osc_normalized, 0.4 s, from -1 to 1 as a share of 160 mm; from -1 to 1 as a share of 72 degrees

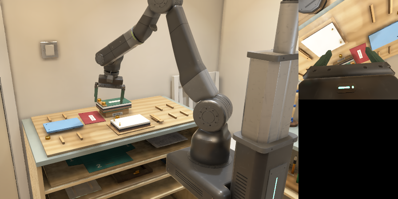R 551 202 156, 17 6 -98, 37 92 12, 110. Base. Camera -579 654 550, 82 -49 -31, -51 -86 1

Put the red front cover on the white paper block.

[0.129, 0.048, 0.012, -0.097, -0.142, 0.564, -1.00, 0.000, 0.000, 0.000]
